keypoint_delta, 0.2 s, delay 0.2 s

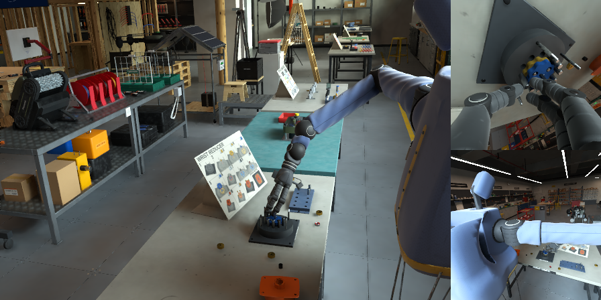R 143 791 1489, -46 77 -45, 16 -42 -89, 7, tips 0 -16 175, 15 16 177, -15 11 176. Base. Camera 871, -2 33 94, 100 5 0

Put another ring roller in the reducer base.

R499483499498503509501496493t500495502i500506502m500502501 B500500500
